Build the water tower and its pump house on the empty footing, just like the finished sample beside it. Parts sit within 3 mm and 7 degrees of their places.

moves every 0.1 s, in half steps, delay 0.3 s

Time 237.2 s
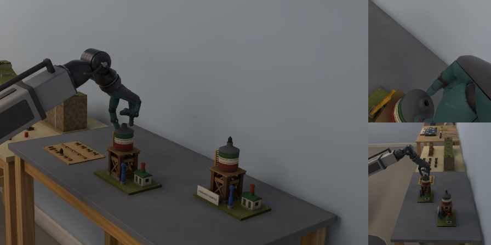C517 R460624663500600500578500563015t515524622i515574623m507534580r492530574l482531565e424585628

Rm500501503
Rm500501503l500500501
Rm500501503
Rm500501503
R502498501t501501500i500501500
R502486501t501503499i500500501
R495472504t501508498i501495499m500499498r500500498l501500499
R470468523t500499500i500499500m499500500r499500500l501500501
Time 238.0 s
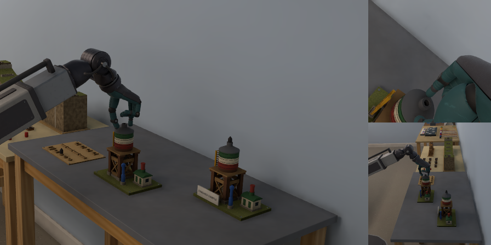C517 R460624663500600500578500563016t515523622i515572623m507536586r492531578l482532570e424585628

R440476546t500497501
R422494559r500500501
R417510565t500499500
R417524565
R417530565r500500499
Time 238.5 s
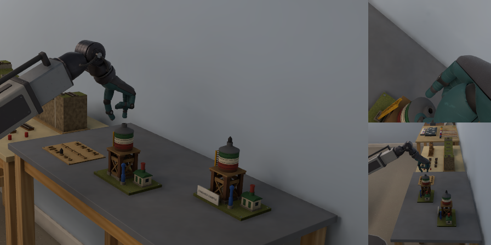C517 R452618669500600500578500563014t515525622i515571623m506536586r491531578l482532570e415580634

R418536563
R419542561
R422548559
R425554558
R428560555
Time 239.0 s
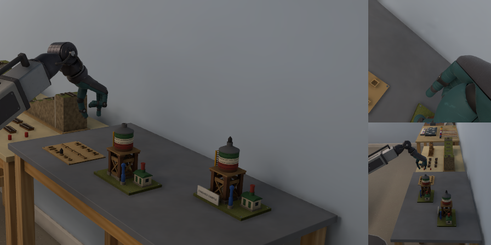C517 R429625686500600500578500563014t515524622i515571623m506536587r491531579l482532571e395587648

R433568551503500499500
R444580543
R456584533
R473574522
R488556510
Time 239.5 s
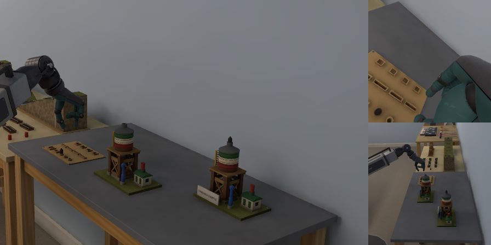C517 R409642701501600501578499563014t515524622i515571623m506536587r491531578l482532571e379602659

R499530502
R503510499
hold
hold
hold
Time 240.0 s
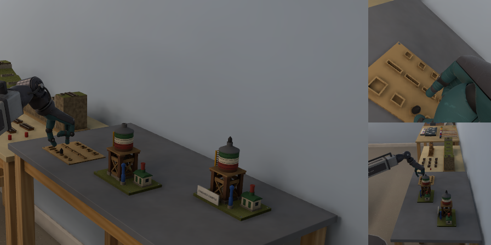C517 R403656705501600501578499563014t515524622i515571623m506536587r491531578l482532571e376612661

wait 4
R503510499t500503500i500497500
R503520499498500499500t500504501i500495500
R503524499t500504500i500495499
R503522499t499504500i500494499
R504518497t499505500i500497500
R503512499t500504500i500501500
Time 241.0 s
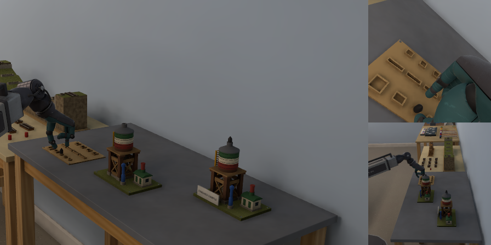C517 R404659705501600501578499563010t515527622i515568623m506536587r491531578l482532571e376614661

Rt500504500i500501500
Rt500505500i500497500
R503500499i500498500
Rt500504500
Ri500498500
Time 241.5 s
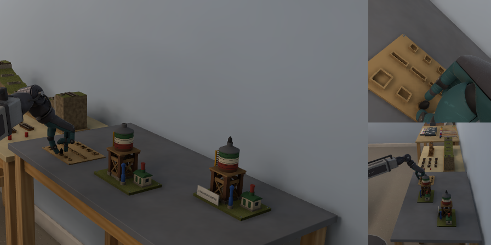C517 R404663705501600500578499563002t515533622i516565622m506536587r491531578l482532571e376617661

Ri501496499
Rt500499500i501495499
Rt500504499i500498500
Rt501509496i500495499m501499496r500499496l501500497
Rt501510496m501498496l502499496
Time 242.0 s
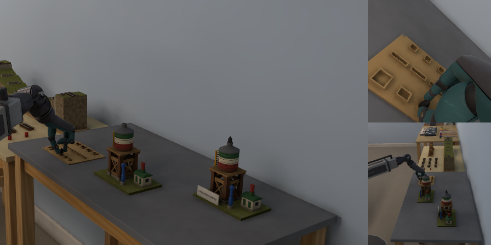C517 R404663705501600500578499563000t515537622i516561622m506536587r491531578l482532571e376617661

Rt501508497i501493498m501498496r500499496
Rt501506498m500498496r500499496l501499496
Rm500498496r500499496l501499496
Rm500498496r500499496l501499496
Ri501493499m500499496r500499496l501500497
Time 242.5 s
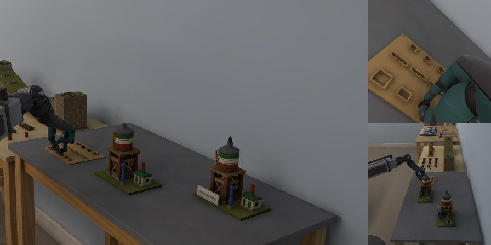C517 R404663705501600500578499563000t515539621i516561622m507535583r492530575l483531567e376617661

R503498499m500499496r500499496l501500498
R503486499m500499496r500499496l501501498
R503468499m500499496r500500496
R510438494
R521412486
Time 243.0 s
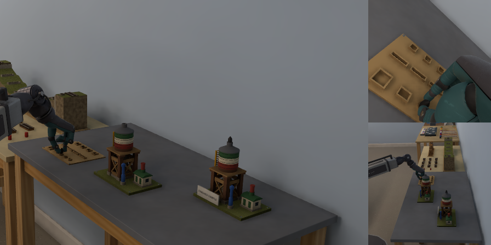C517 R404662705501600500578499563000t515538622i516561622m507533577r492529570l483530561e376616661

R538402475m500501498r500500497
R550408465
R562416455
R571424449
R578434446499500502500
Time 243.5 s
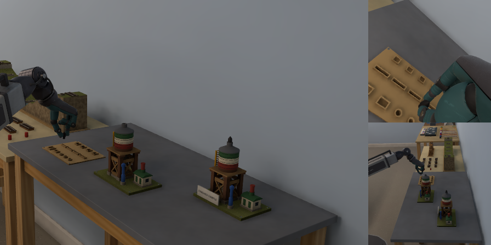C517 R409643701501600501578499563000t515538622i516561622m507533573r492529567l484531559e382598657

R581442443
R586450439
R587458437
R590462436
R590468434
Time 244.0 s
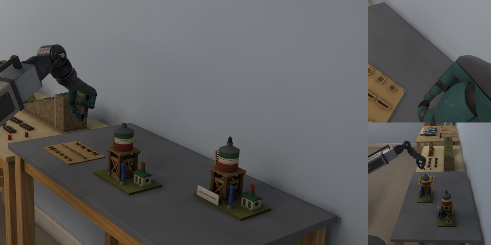C517 R428624687500600500578500563000t515538622i516561622m507533573r492529567l484531559e399584646

R590476434
R588486435
R571498449
R551510463
R528512481
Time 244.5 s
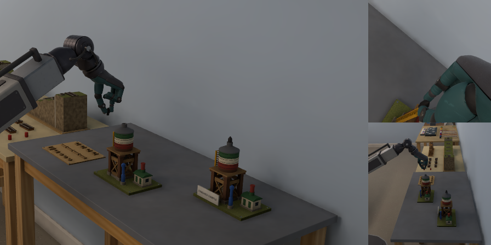C517 R451615669500600500578500563000t515538622i516561622m507533573r492529567l484531559e418577632

R510506494500500500500
R502500501
hold
hold
hold
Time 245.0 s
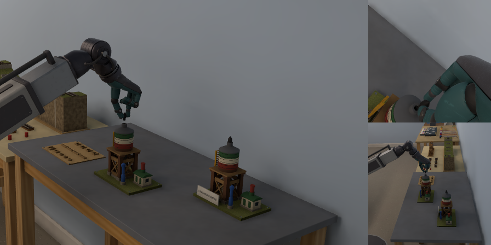C517 R460617663500600500578500563000t515538622i516561622m507533573r492529567l484531559e424578628

hold
R501502503
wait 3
R501504498504500497500
R501508498505500494500
R501510498
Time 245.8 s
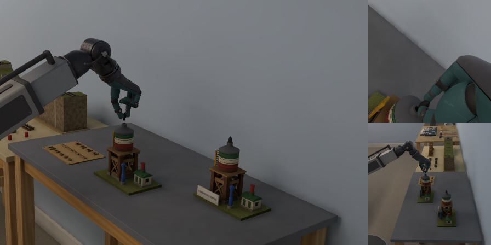C517 R460617663500600500578500563000t515538622i516561622m507533573r492529567l484531559e424578628

R500510500502500496500
R502512501
R503514499
R503514499
R502510501
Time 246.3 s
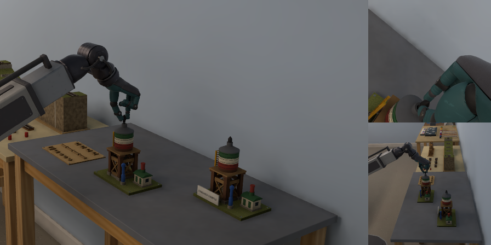C517 R460619663504600503577495563000t515538622i516561622m507533573r492529567l484531559e422581626

R502506501
hold
hold
hold
Rt500504499i500497499r500500499l500500501
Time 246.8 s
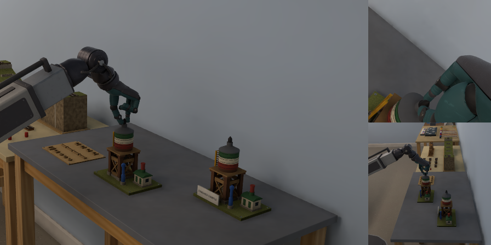C517 R460621663504600503577495563000t515538622i516561622m507533573r492529567l484531559e422584626

Rt500501500i500499500r500500499l500500499
Rt500499500i500501500r499500500l501500500
R502500501r499500500l501500500
Rt500499499i500501500r501500500l500500501
Ri500501500r501500500
Rt500495500i499505501m500500501
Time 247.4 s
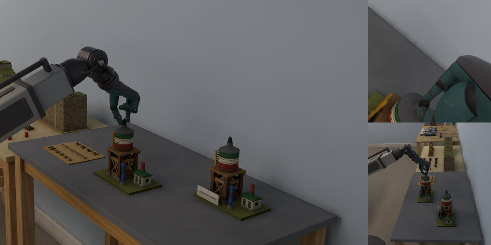C517 R460621663504600503577495563000t515536622i516562622m507533573r492529567l483531558e422584626

Rt500491501i499508501m500500506r499500503l500500506
Ri499506501m500501505r499501505
Rt500494500m500500507r499501506l500500504
Rm500500506r499502506l500500505
Rm500501506r500501503
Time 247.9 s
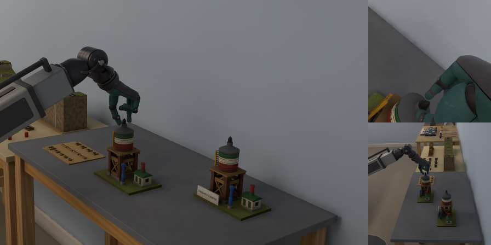C517 R460621663504600503577495563007t515529622i515569623m507533577r492529571l483531563e422584626

Rm500501503r500501503l500500504
Rm500501502l500501502
Rm500501502l500501502
hold
Rm500502502l500501502
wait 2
